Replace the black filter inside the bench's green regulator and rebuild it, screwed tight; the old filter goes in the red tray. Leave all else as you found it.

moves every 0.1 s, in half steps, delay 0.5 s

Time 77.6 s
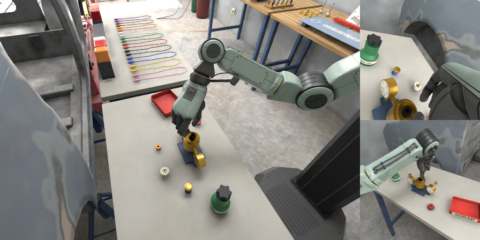C546 R509628362500600500453500412011t522535629i524578631m508553590r487548580e599590374

hold
hold
R500500500
R504508498
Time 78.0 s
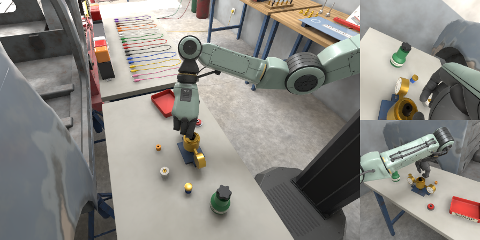C546 R508629361500600500494500400011t522535629i524578631m508553590r487548580e588577375

R513520493
R519530492
R516532495
R510530497
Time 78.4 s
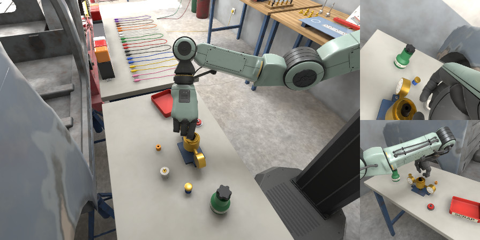C546 R508628361500600500497500400011t522535629i524578631m508553590r487548580e588576375

R502522498
R500516500
hold
hold
